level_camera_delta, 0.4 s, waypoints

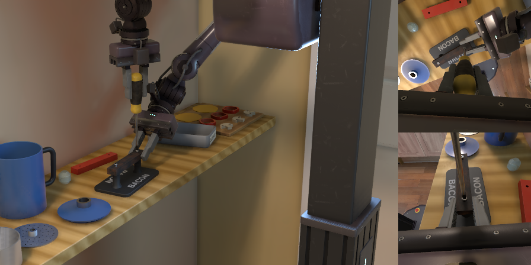R -145 597 1520, -35 56 -75, -91 0 42, 25. L -148 436 1513, 0 100 0, 86 0 51, 28. Base. Camera 1500, 0 33 94, 100 -1 0

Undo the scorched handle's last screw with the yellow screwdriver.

R500500500500500500476 L501506501500395501472 B500500500
